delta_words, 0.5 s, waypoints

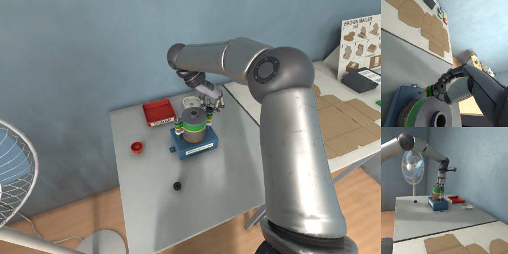R 68 410 461, 0 100 0, 98 0 -21, 19, tips 13 23 104, 20 54 106, 5 55 104, -8 34 52. Base. Head -22 48. Camera 581, 0 74 67, 100 0 0

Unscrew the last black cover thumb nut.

R right 1 up 2 away 1 ccw 66 close 15t501518495i499489497m500493497r500500497 B500500500 E501500
